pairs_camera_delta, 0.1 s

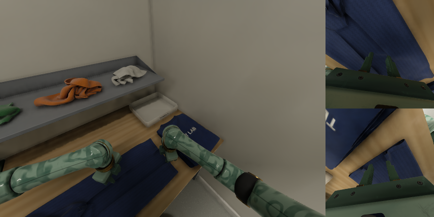R 19 256 586, -11 69 71, 25 71 -65, 36. L -222 312 507, 0 76 64, 27 -62 73, 36. Base. Head 0 40. Camera 640, 0 -77 -64

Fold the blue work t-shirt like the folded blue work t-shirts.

R: position x=+6 y=+8 z=-6 rotation rx=-3.0 ry=+5.7 rz=+4.9 | L: position x=+14 y=-19 z=+24 rotation rx=+0.2 ry=+3.9 rz=+3.4 | base forward=+0 left=+0 turn_left=+0.0
